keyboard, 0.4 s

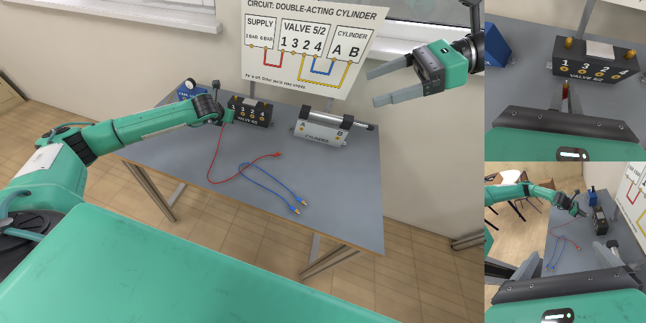R 294 227 389, -80 57 22, 29 4 96, 110. L -56 507 636, 29 69 66, 92 0 -40, 12. Base. Camera 570, 0 79 62, 100 0 0

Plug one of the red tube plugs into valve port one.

L> d1 f6 w13 q1 x11
